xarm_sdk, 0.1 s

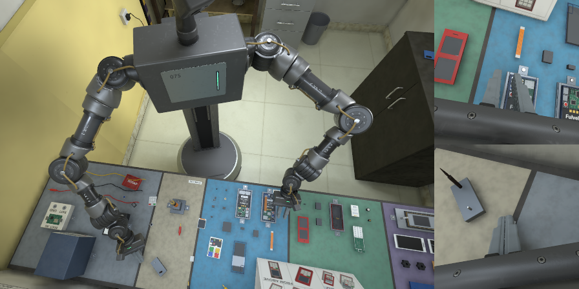R 661 -384 18, 65 17 -74, 25 -97 0, 0. L 593 281 85, 59 -19 -79, -31 -95 0, 17. Base. Camera 644 2 1113, -40 5 -91, 17 98 -3
right.set_servo_cartesian([660.8, -383.6, 18.2, -179.9, -42.3, 14.2])
right.set_gripper_position(0)
left.set_servo_cartesian([593.4, 280.8, 84.8, 179.9, -38.1, -18.2])
left.set_gripper_position(134)
base.move(0.0, 0.0, 0.0)

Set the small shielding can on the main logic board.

right.set_servo_cartesian([656.1, -390.8, 36.7, -179.9, -41.8, 13.8])
right.set_gripper_position(162)
left.set_servo_cartesian([593.8, 280.4, 84.8, 179.9, -38.2, -18.2])
